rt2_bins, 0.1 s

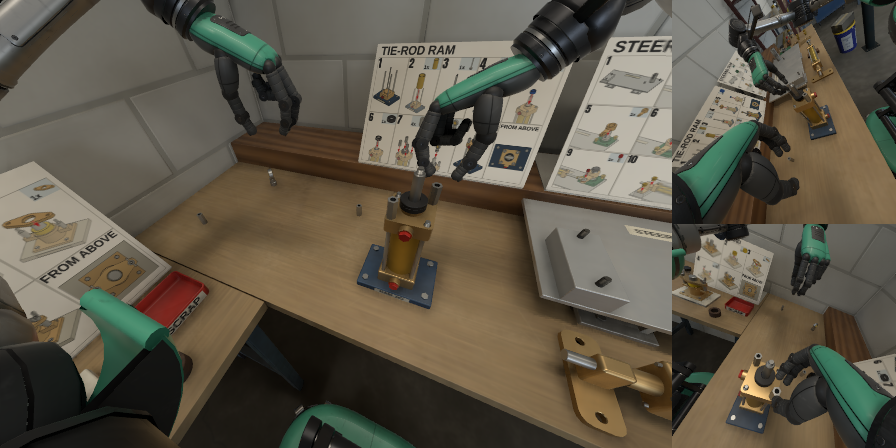R 470 19 1073, -29 0 -96, 12 99 -4, 22, tips 15 28 124, 24 65 125, 6 65 126, -10 40 66, -22 39 59. L 437 290 1122, 1 0 -100, -35 94 -1, 40, tips 15 -20 125, 23 -74 125, 6 -75 126, -10 -41 66, -22 -39 60. Base. Head 24 36. Camera 154 36 1256, 63 33 -71, 40 -91 -7

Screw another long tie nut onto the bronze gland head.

0 128 128 122 129 130 131 196 128 128 128 128 128 128 128 128 128 128 128 128 128 128 128 128 128 128 128 128 128 149 128 128 128 128 128 128 128 128 128 128 128 128 128 128 128 128 128 128 128 128
